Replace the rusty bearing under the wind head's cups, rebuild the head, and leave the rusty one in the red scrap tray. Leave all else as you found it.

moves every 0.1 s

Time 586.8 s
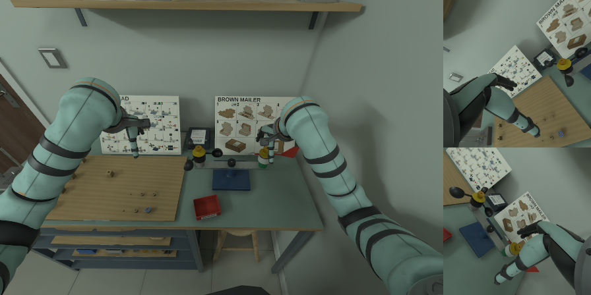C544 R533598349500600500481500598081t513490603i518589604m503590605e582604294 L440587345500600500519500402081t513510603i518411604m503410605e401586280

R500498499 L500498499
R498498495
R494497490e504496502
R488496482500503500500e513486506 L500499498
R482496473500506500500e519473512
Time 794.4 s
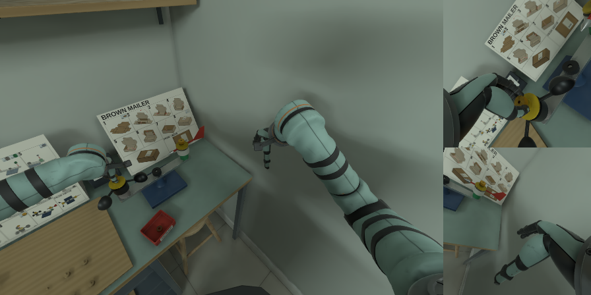C544 R530597344499600499484501599081t513490603i518589604m503590605e585601295 L408626344500600499545499411018t515476604i520446605m505445605e376573261

L499498498501540500500t498486496m500509497e487489483
L499498498501540500500
L499498498500539499500
L499498498500539499500
L499498499500540500500
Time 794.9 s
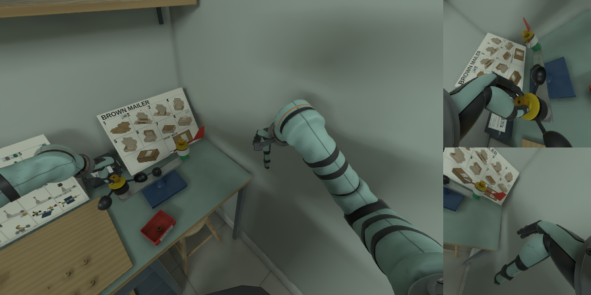C544 R530597344499600499484501599081t513490603i518589604m503590605e585601295 L408626344500600499473499404018t514476604i520446605m505445605e372568256

L498498499500540500500
L499498499500540499500
L500499499500540499500
L500499499500539499500
L500498499500539500500
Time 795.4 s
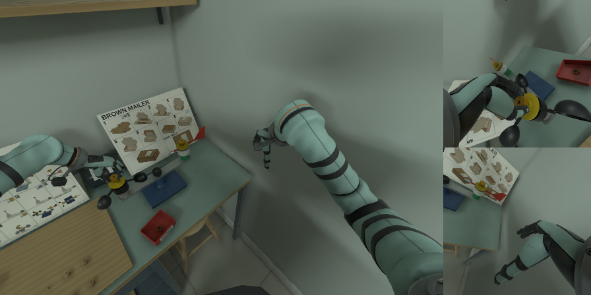C544 R530597344499600499484500599081t513490603i518589604m503590605e585601295 L408626344500600500414500448018t514476604i520447605m505444605e377573262

L501498499500540500500
L501499499499540500500
L501499499499538501500
L501498499500531501500
L502498499500523501500
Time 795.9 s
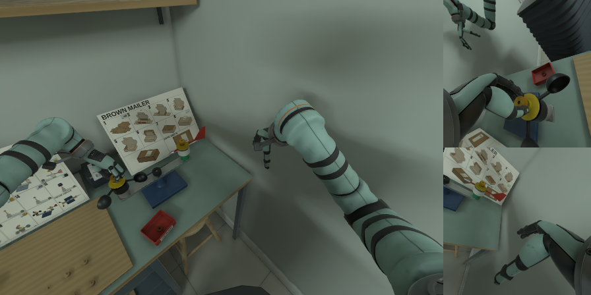C544 R530597344499600499484501599081t513490603i518589604m503590605e585601295 L407626344501600501401501515018t513476604i520447605m505445605e392573279

L502498499499512501500
Lt498485495i499505498
hold
hold
Lt499492498i500503499m500504498
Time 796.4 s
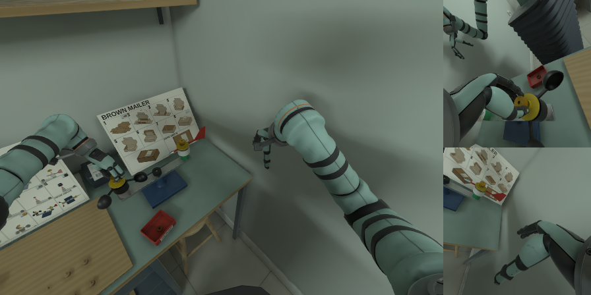C544 R530597344499600499484500599081t513490603i518589604m503590605e585601295 L408626344500600500403500526018t513477604i520447604m505445605e396572282

L501499499500498500500t501500500i500500501m500501500
L501499499500491500500t500501500i500499500m500499500
L501499498500482500500t500501500i500498500m500498500
L501499498500468500500t500501500i500498500m500497500
L500499498501456500500t500502500i500497500m500497500
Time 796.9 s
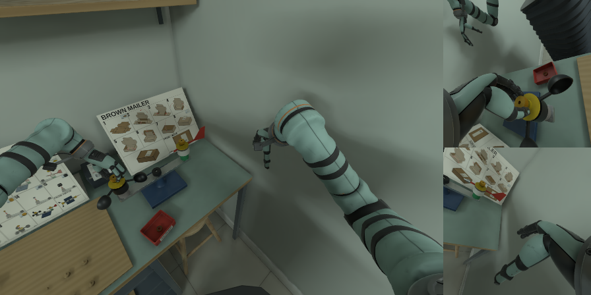C544 R530597344499600499484501599081t513490603i518589604m503590605e585601295 L408626344500600499400500506023t513480605i520445605m505444605e387574274

L500498498501451500500t500502500i500497500m500497500
L500497498501450500500
L501498498501450499500i500498500
L502498499501450499500i500498500m500499500
L502498500501450499500
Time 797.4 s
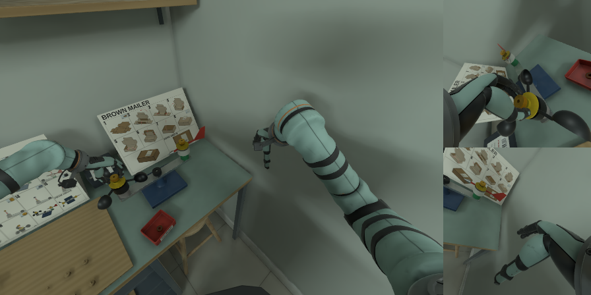C544 R530597344499600499484501599081t513490603i518589604m503590605e585601296 L408626344499600499435498424028t513482605i520442605m505440605e373570257

L502499499501450500500
L502498499501450500500t499500500
L501497500501449500500
L500498501501449501500
L500498501501450501500
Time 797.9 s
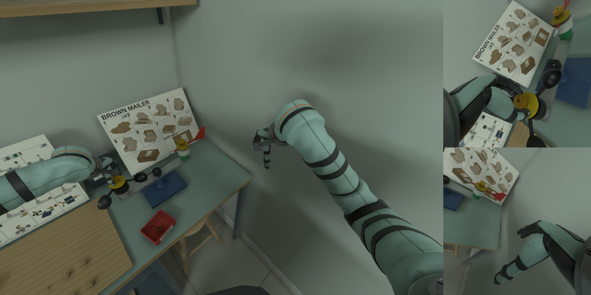C544 R530597344499600499484501599081t513490603i518589604m503590605e585601295 L408626344501600499533499406029t513482605i520440605m505439605e375571260

L501498500501450501500
L501498500500451502500
L500498500500460502500
L500498500500471502500
L500498499499484501500
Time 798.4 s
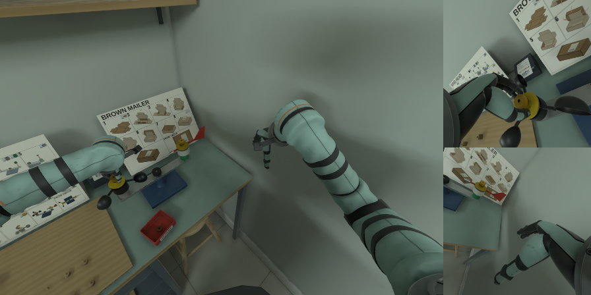C544 R530597344499600499484501599081t513490603i518589604m503590605e584601295 L408626344501600501590500457029t512482605i520440605m505439605e386575272

hold
hold
hold
Lt500497500i500502500m500503500
L499498499500501501500t500494500i500504500m500505500
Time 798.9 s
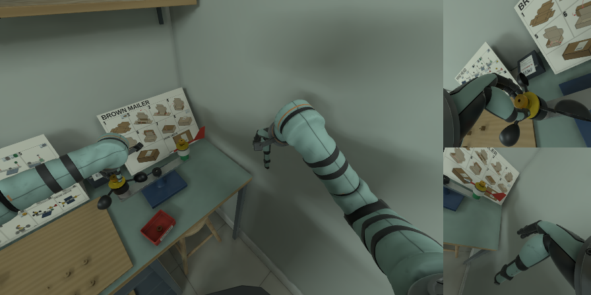C544 R530597344499600499484501599081t513490603i518589604m503590605e585601295 L408626344500600500592500461028t512481605i520441605m505440605e387575274

L499498499500502501500m500505500
L499499499500503500500t500495500i500504500m500505500
L500499499500508500500t500499500i500500501m500501500
L501498499500515500500t501493498i499502499m500503498
L501498498500526500500t501487496i499505498m500505497
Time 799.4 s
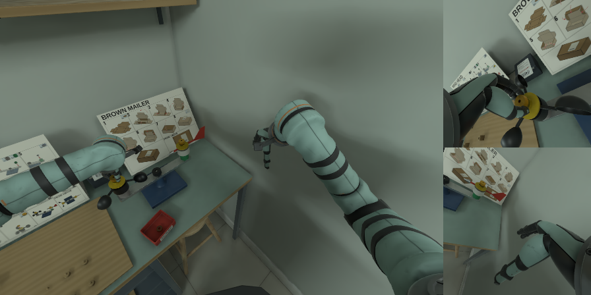C544 R530597344499600499484501599081t513490603i518589604m503590605e585601295 L408626344499600499586500449021t513477605i520443606m505444606e385575271

L500499498500535499500t501487496i499506498m500507497
L500499498501539499500t500487496
L500498498501539500500t500486495i499507498m500508497
L500498499500540500500
L501498499500540499500t500487496e488488484
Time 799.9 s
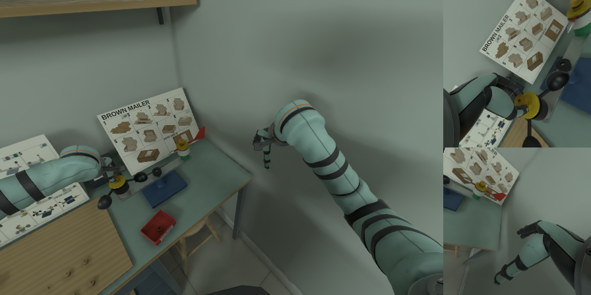C544 R530597344499600499484501599081t513490603i518589604m503590605e585601295 L408626344499600499532500405018t513475604i520444605m505444605e375572260

L501498499500540499500m500507498
L500498499500540499500
L500498499500539499500
L500498499501539500500
L500498499501539500500
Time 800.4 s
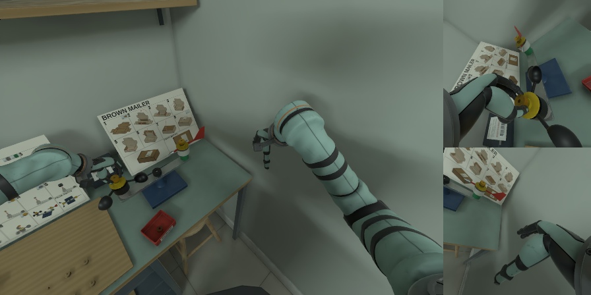C544 R530598344499600499484501599081t513490603i518589604m503590605e585601295 L408627344499600500459499409018t513475604i520444605m505444605e372568256

L500498499500539500500
L501498499499540499500
L501498499499540499500
L501498499500540500500
L501498499500540501500
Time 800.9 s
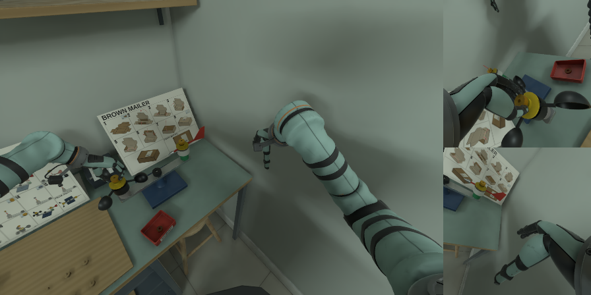C544 R530598344499600499484501599081t513490603i518589604m503590605e585601295 L408627344500600500411500454018t513475604i520444605m505444605e380574265

L501498499500540501500
L501498499500538501500
L501498498500531501500
L501497498499523501500
L501497498499512501500
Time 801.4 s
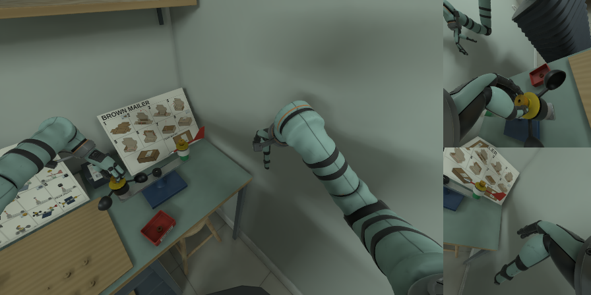C544 R530598344499600499484501599081t513490603i518589604m503590605e585601295 L408627344501600500403501522018t513475604i520444605m505444605e395572281

L501498498500504502500
Lt499486496
hold
Lt499490497i499505499m500505498
Lt500496499i500501499m500502499
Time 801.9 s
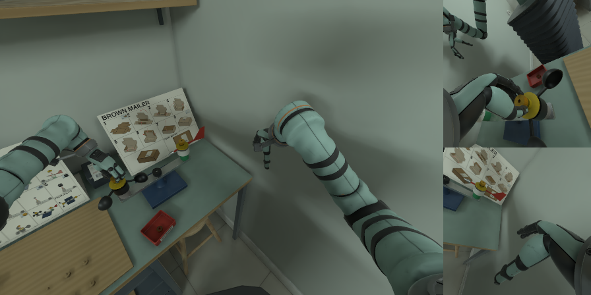C544 R530598344499600499484501599081t513490603i518589604m503590605e585601295 L408627344500600500403500526019t512476604i520444605m505444605e396572282

L500498498500498500500t501500500i500499500m500499500
L500498498500491500500t501501500i500498500m500499500
L500498498500481500500t501502500i500498500m500498500
L501498498500468500500t500502500i500497500m500498500
L501498498500456500500t500502500i500498500m500498500
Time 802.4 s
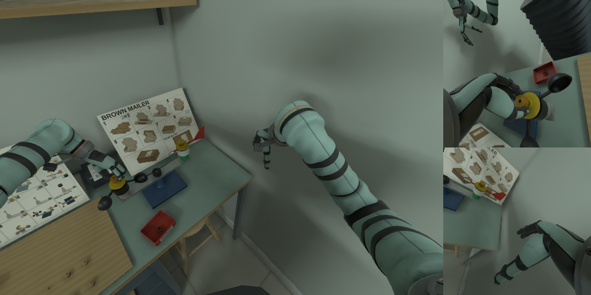C544 R530598344499600499484501599081t513490603i518589604m503590605e584601295 L408627344499600500400499497024t513479604i520442605m505442605e387574274

L500498498501451499500i500500501
L500498498501450499500t500502500i500501500m500499500
L501498498501450500500i500501500
L502499499501450500500i500499500
L502498499502450499500
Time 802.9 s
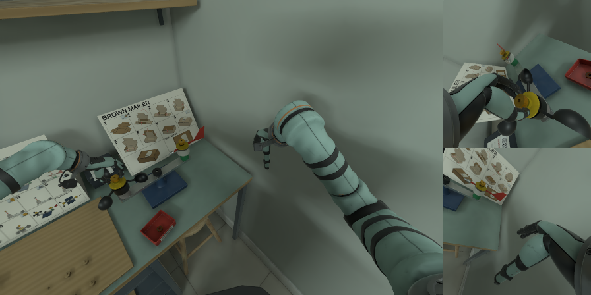C544 R530598344499600499484501599081t513490603i518589604m503590605e585601295 L408627344498600499443498418027t513481604i520441605m505440605e373570257

L502498499501450499500
L502498499501450500500t500501500
L501498500501450500500m501500500
L501498501501450500500
L501498501501450501500
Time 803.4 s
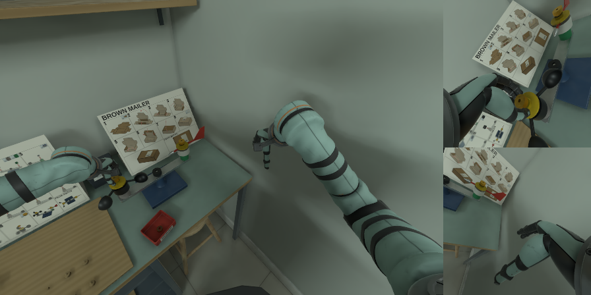C544 R530598344499600499484501599081t513490603i518589604m503590605e585601295 L408627344501600499524499403028t513481604i520440605m505440605e375571260

L501498500500449502500
L501498500500451502500
L501498500500461502500
L501498499500471502500
L500498499500484501500
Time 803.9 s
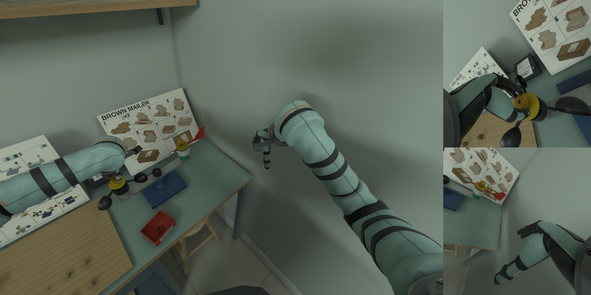C544 R530598344499600499484501599081t513490603i518589604m503590605e584601295 L408627344500600501590500457029t513481604i520440605m506440605e386575272

hold
hold
Lt500497500i500502500m500503500
L500499499499501501500t500495500i500504500m500505500
L500499499499502501500i500505500m500505500
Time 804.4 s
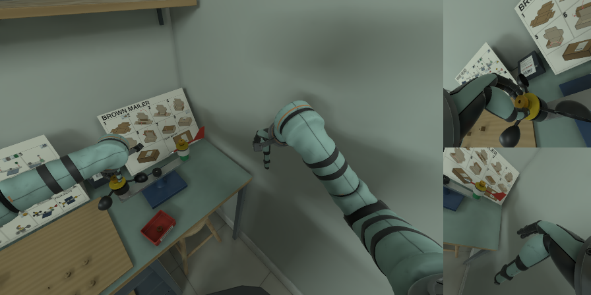C544 R530598344499600499484501599081t513490603i518589604m503590605e585601295 L408627344500600500592500460026t513480604i520441605m506442605e387575274

L500499499500503500500t500496500i500505500m500503500
L500498498500508500500t500501500i500505500m499500500
L500498498500515500500t500498499i499501500m500502499
L501499498500526499500t500491498i499503499m500505498
L500499498500535499500t501487496i499505498m500507497
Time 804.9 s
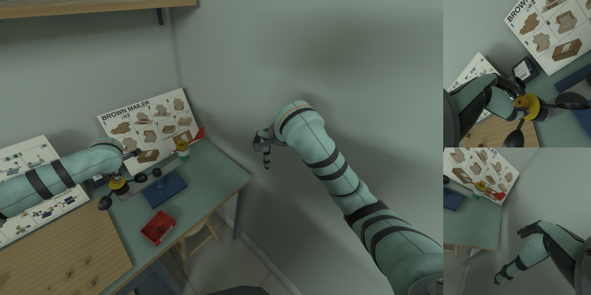C544 R530598344499600499484501599081t513490603i518589604m503590605e584601295 L408627344499600500583500444021t513478604i520445606m505444605e383575269

L500498498500539500500t501486497i499506498m500507498
L500498498500539500500t500486496i499507498m500508498
L501498499500540499500t499486496
L500498499500540499500m499508497
L500499498500540499500
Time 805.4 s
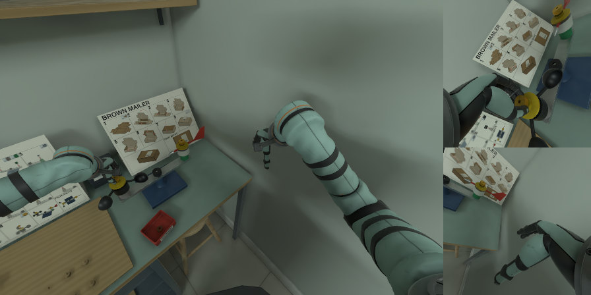C544 R530598344499600499484501599081t513490603i518589604m503590605e585601295 L408627344499600499517499401019t513476604i520445605m505445605e374572258

L500498498500540499500
L500498498501539499500
L500498499501539499500
L500498499500539500500
L500498499500540500500
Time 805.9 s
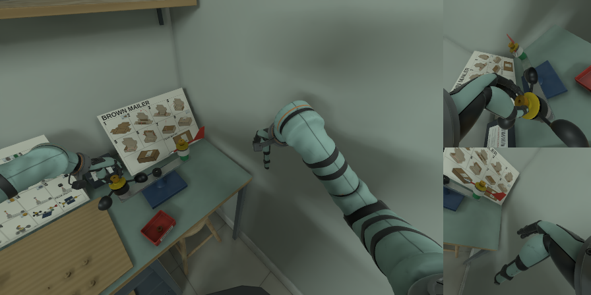C544 R530598344499600499484501599081t513490603i518589604m503590605e585601295 L408627344499600500452499412018t513476604i520445605m505445605e373570257

L500499499499540499500
L500499499499540499500
L500498499500539500500
L501498499500539500500
L501498499499540500500
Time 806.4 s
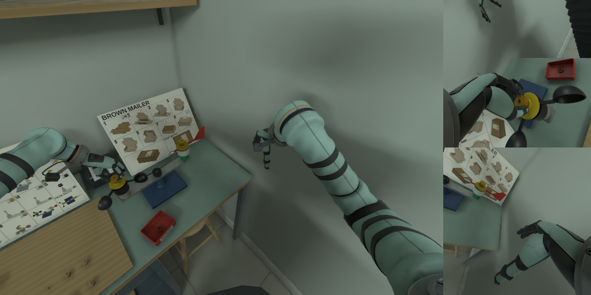C544 R530598344499600499484501599081t513490603i518589604m503590605e585601295 L408627344500600500403500476018t513476604i520445605m504445605e382574269

L501498499499538500500
L501498499500531501500
L501498499500523501500
L501498498500512501500
Lt498486496i499507498m501508497
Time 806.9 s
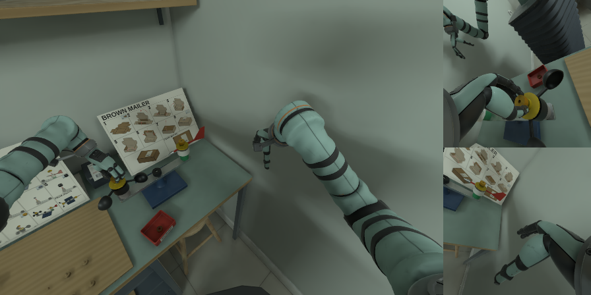C544 R530598344499600499484501599081t513490603i518589604m503590605e585601295 L408627344501600500403501525018t513476604i520445605m505445605e396572282

hold
hold
Lt500493498i499503499m500504499
L500499499500498500500t501500500i500499500m499500500
L500499499500491500500t501501500m499499500
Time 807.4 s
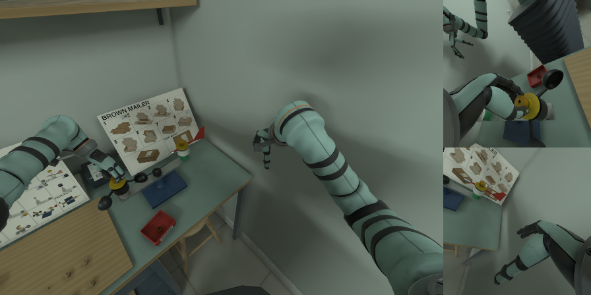C544 R530598344499600499484501599081t513490603i518589604m503590605e585601295 L408627344500600500403500525019t512477604i520446605m506445605e396573282

L501498498500482500500t501501500i500498500m499499500
L501498498500468500500t501501500i500498500m500498500
L500499498500456500500t501502500i500497500m500497500
L500498497501451500500
L501498498501450500500t500502500i500498500
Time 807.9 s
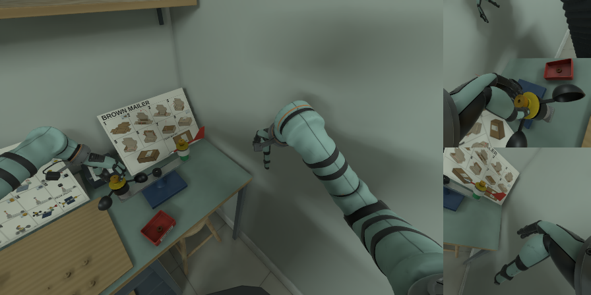C544 R530598344499600499484501599081t513490603i518589604m503590605e585601295 L408627344498600499408498462026t513480604i521442605m505441605e380575265

L501498499501450499500
L501498499501450499500
L502499499501450500500
L502499499501450500500i499499500m501499500
L502498499501450500500
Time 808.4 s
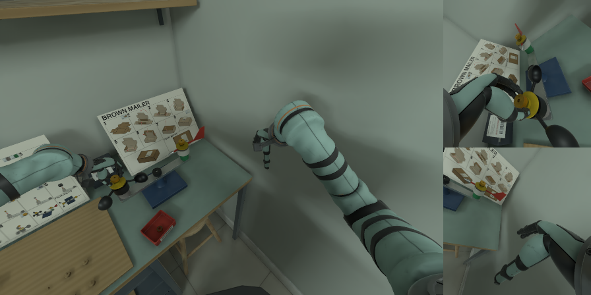C544 R530598344499600499484501599081t513490603i518589604m503590605e585601295 L408627344499600498477498403028t513481604i520440605m505440606e372569256

L502498500502450500500
L501497501502450501500
L500497501501449501500
L500498500500449501500
L501498500500451502500
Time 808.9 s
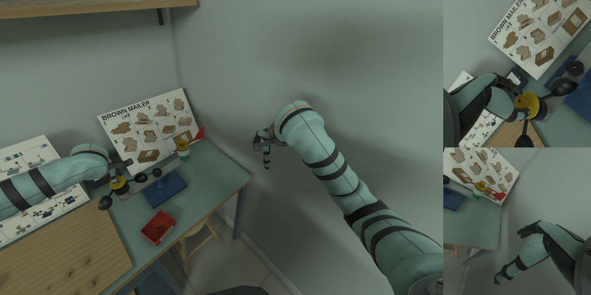C544 R530598344499600499484501599081t513490603i518589604m503590605e584601295 L408627344501600500558499419029t513481604i520440605m506440606e379574265

L501498500500461502500e524503528
L501498500500472502500
L500498499500484501500
hold
hold
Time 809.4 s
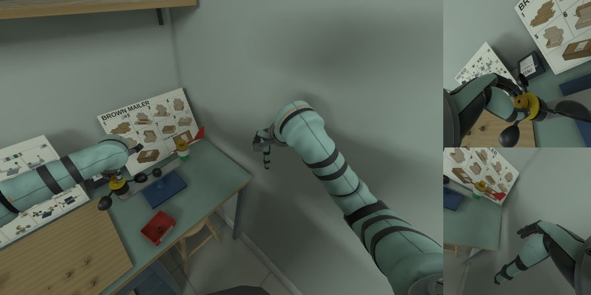C544 R530598344499600499484501599081t513490603i518589604m503590605e584601295 L408627344500600500592500461029t513481604i520440605m506440606e387575273

hold
Lt500497500i500502500m500503500
L500498499499501500500t500495500i500505500m500506500
L500498499499502500500
L500499499500503500500t500496500i500505500m500506500
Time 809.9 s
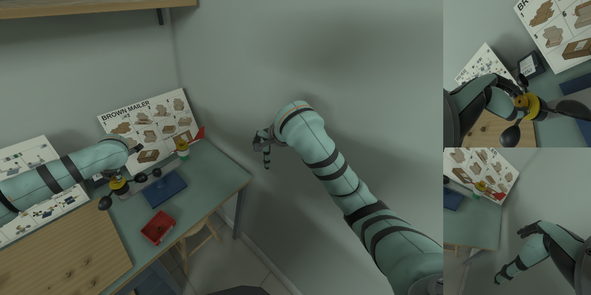C544 R530598344499600499484501599081t513490603i518589604m503590605e584601295 L408627344500600499592500460023t513478604i520443605m506443606e387575273

L500499499500508500500t500501500i500505500m500500499
L501498498500515500500t500498500i500501500m500503499
L501499498500526500500t500491498i500503499m499505498
L500499498500535500500t500487496i499505498m499507497
L500498498500539499500i499506498
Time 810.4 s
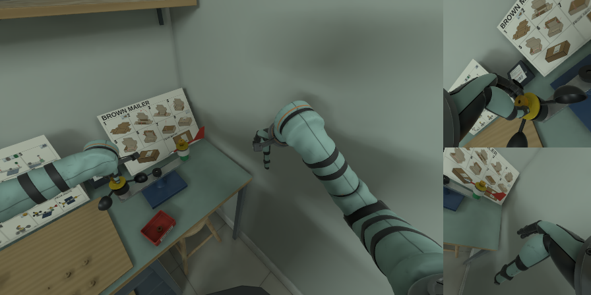C544 R530598344499600499484501599081t513490603i518589604m503590605e584601295 L408627344499600499570500428020t514477604i520445605m505445605e381575267

L500498498500540499500t500487496i499507498m500507497
L500498498501540499500t499486496m500508498
L500498498501539499500t499485496i499508498
L500498498500539500500m500509497
L500498498500540500500
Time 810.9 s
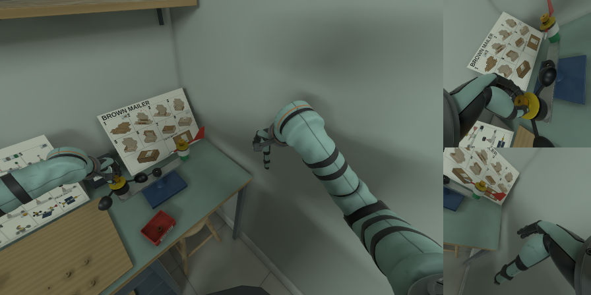C544 R530598344499600499484501599081t513490603i518589604m503590605e585601295 L408627344499600499503499400019t514476604i520445605m505444606e373571257

L500498499500540499500
L499498499500540499500
L499498499500540499500
L500498499500539499500
L500498499500539499500
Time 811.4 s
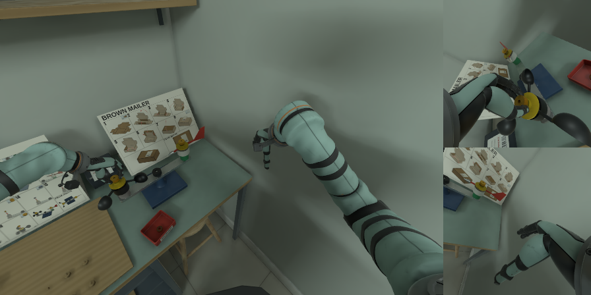C544 R530598344499600499484501599081t513490603i518589604m503590605e584601295 L408627344499600500434499425018t514476604i520445605m505444606e374571258

L500498499499540500500
L500498499499540500500
L501498499500540500500
L501498499500540500500
L501498499500538500500
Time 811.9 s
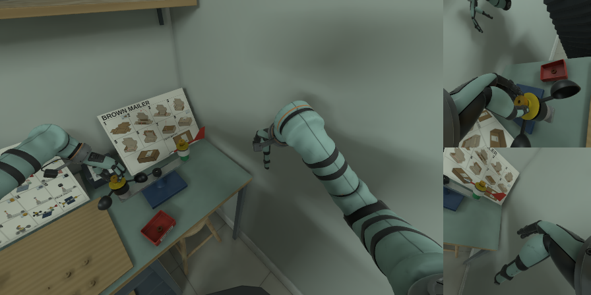C544 R530598344499600499484501599081t513490603i518589604m503590605e585601295 L408627344500600500400500491018t514476604i520446605m505445606e386574273

L501498499499531501500
L501498499499522501500
L501498499500512501500
L501498498
hold
